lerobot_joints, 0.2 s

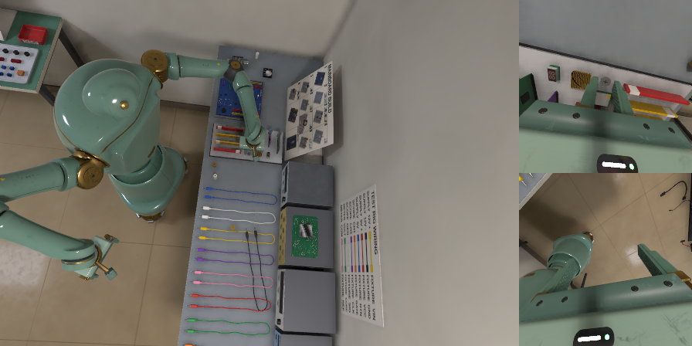R joints 38 143 -29 124 159 -85 25, 300 -458 276, 0 0 -100, 0 -100 0, 110. L joints 93 38 -89 89 114 -102 13, 561 198 45, 1 -1 -100, -94 -34 0, 27. Torso joints 230. Base. Camera 647 -355 1371, 0 34 -94, 91 40 14
{"right_j1.pos": 37.9, "right_j2.pos": 143.3, "right_j3.pos": -29.3, "right_j4.pos": 124.1, "right_j5.pos": 158.7, "right_j6.pos": -84.7, "right_j7.pos": 25.1, "right_grip.pos": 100, "left_j1.pos": 92.8, "left_j2.pos": 37.6, "left_j3.pos": -88.7, "left_j4.pos": 89.4, "left_j5.pos": 113.8, "left_j6.pos": -101.5, "left_j7.pos": 13.3, "left_grip.pos": 24, "t1.pos": 230.3, "forward.pos": 0.0, "left.pos": 0.0, "turn_left.pos": 0.0}

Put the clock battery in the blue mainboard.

{"right_j1.pos": 38.0, "right_j2.pos": 143.3, "right_j3.pos": -29.4, "right_j4.pos": 124.1, "right_j5.pos": 158.7, "right_j6.pos": -84.7, "right_j7.pos": 25.1, "right_grip.pos": 100, "left_j1.pos": 91.5, "left_j2.pos": 37.8, "left_j3.pos": -88.4, "left_j4.pos": 89.2, "left_j5.pos": 112.3, "left_j6.pos": -100.1, "left_j7.pos": 12.3, "left_grip.pos": 24, "t1.pos": 230.3, "forward.pos": -0.1, "left.pos": -0.1, "turn_left.pos": 0.0}
